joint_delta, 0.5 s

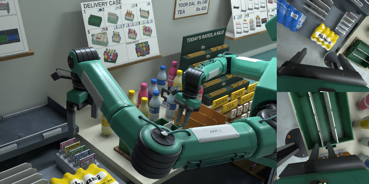R joints 73 40 -80 128 75 -87 20, 444 -89 112, 8 18 -98, 91 -41 1, 28. L joints 104 60 -87 90 -83 105 -149, 600 421 308, 0 0 -100, 0 -100 0, 110. Torso joints 590. Base. Camera 30 1241 901, 39 -81 -43, -89 -46 7

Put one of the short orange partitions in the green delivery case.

R493517506513486468656500 B500500500
